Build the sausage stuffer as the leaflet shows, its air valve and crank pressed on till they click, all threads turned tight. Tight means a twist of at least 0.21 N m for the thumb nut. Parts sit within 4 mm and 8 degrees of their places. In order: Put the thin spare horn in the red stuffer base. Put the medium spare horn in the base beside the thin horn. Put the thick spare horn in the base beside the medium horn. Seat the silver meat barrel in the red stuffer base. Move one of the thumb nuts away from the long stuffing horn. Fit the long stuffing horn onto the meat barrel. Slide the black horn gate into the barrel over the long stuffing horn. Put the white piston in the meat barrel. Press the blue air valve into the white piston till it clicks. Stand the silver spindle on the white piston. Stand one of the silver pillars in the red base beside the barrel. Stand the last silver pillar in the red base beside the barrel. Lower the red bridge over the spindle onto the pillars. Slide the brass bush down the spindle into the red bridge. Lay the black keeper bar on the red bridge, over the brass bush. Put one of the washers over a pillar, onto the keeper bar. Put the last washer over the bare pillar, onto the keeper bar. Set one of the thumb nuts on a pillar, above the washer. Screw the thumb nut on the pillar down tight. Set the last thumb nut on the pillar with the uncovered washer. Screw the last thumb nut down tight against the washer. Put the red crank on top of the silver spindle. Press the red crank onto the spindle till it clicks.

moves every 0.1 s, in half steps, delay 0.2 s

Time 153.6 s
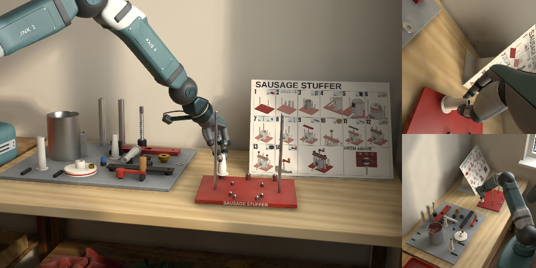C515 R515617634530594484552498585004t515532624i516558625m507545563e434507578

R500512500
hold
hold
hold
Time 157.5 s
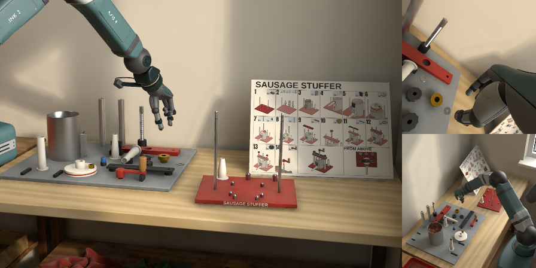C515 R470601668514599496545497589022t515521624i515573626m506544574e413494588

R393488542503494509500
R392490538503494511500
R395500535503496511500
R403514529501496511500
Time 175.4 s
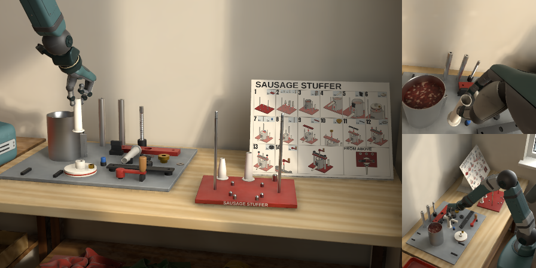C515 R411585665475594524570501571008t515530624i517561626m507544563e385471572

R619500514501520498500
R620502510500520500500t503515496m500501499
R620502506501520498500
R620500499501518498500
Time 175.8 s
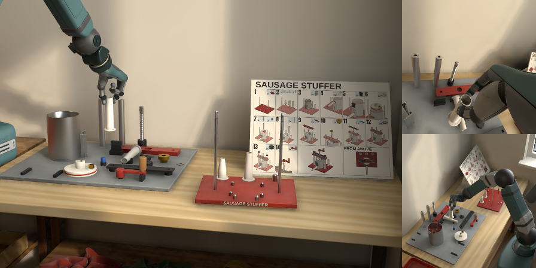C515 R434584669479594527579501561008t515530624i517561626m507544563e393475577

R619500493501518498500
R619500489501518498500
R618500484501518498500
R617500482501518498500
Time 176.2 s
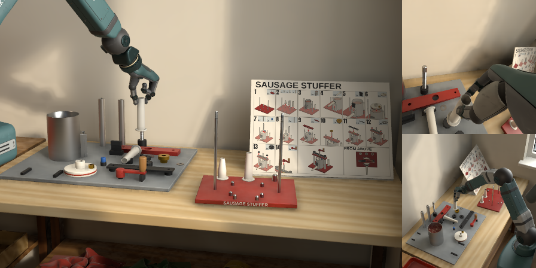C515 R458584669482594529586501550008t516530624i516561626m507545562e403481579

R616500477500518500500
R616500471500518500500
R617500467501518498500
R614500464501516498500
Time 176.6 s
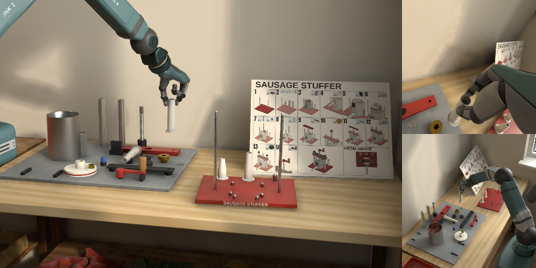C515 R481585665486594531592501539008t516530624i516561626m507545562e412487580

R610500461501516498500
R610500457501516498500
R609500452501518498500
R608500448500518500500
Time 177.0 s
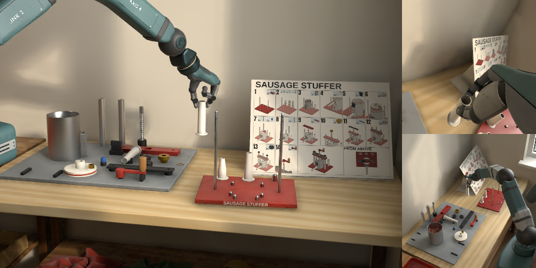C515 R501585660489594532595500530008t516530624i516561626m507545562e422494579

R605500445500516500500
R602500442501516498500
R601500439501516498500
R597504436501516498500
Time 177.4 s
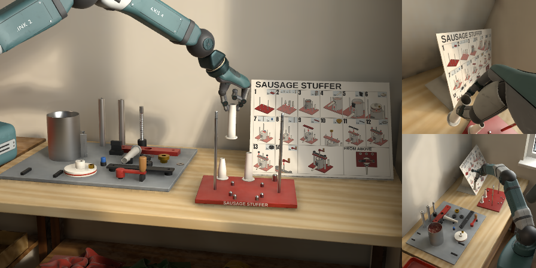C515 R525585648493594533599501517008t516530624i516561626m507545562e432502576

R595514435500514500500
R584534438500514500500
R569560446501512498500
R547574462501508498500
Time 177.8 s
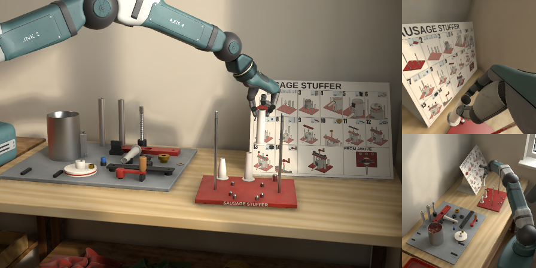C515 R544586636497594534600501506008t516530624i516561626m507545562e441513573

R525570480
R509550492
R501524496
hold
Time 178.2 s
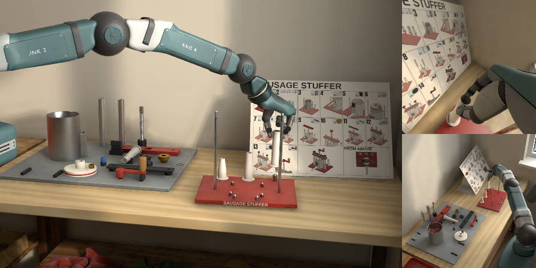C515 R553600629499594534600501502008t516530624i516561626m507545562e447528571

hold
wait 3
R499498502
R499498504t503515496
hold
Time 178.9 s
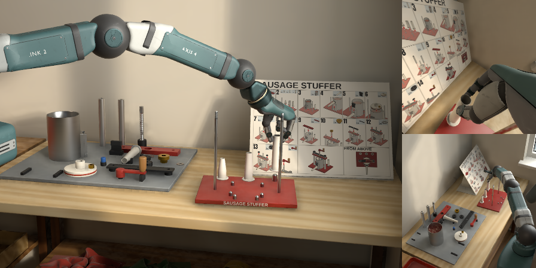C515 R553602629499594534600500502008t516530624i516561626m507545562e448529571

hold
hold
R499510497498498499500
R499520496496496499500
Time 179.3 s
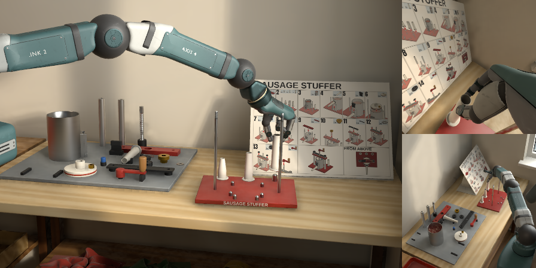C515 R553602629499594534600500502008t517530624i516561626m507545562e448529571

R499524496496496499500
R501520498
R501520498
R501520498
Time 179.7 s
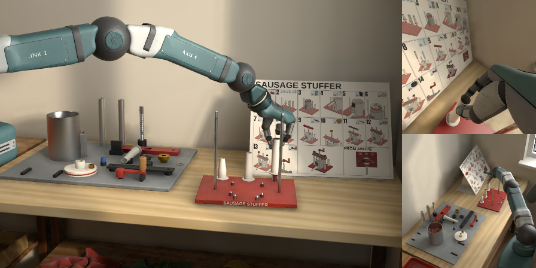C515 R552605629499595532600500504008t517530624i516561626m507545562e448531571

R500520500
R500518500
hold
R500504500
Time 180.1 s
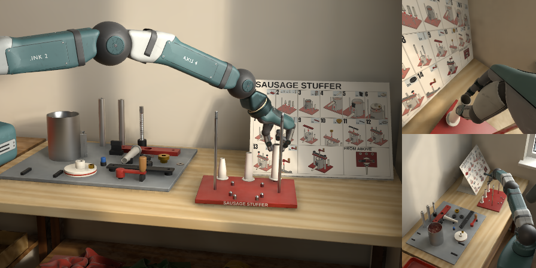C515 R553609628499595532600500504008t517530624i516561626m507545562e448533571

hold
hold
Rt501511497i501489496
Rt500504499i500496499
Rt500499500i500501500
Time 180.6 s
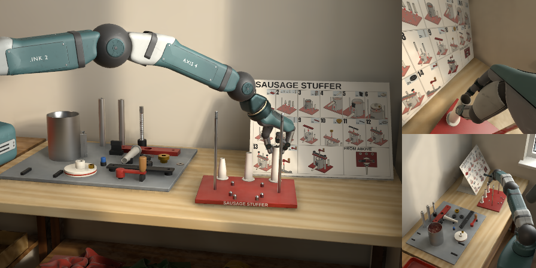C515 R553610629499595532600499504008t517530624i516561626m507545562e448534571

Rt500497500i500503500
Rt500495500i500505500
Rt499491500i500511500m500499505
Rt498494500i499509500m500499506
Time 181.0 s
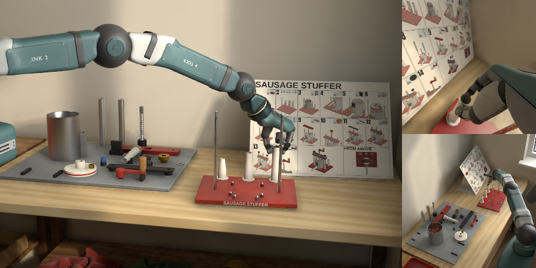C515 R553610629499595532600500504012t517527624i516563626m507545562e448534571

Rt498497500m499500506
R499498502t499500500i499501500m499500506
Rm500499505
Rt500501500m500499504
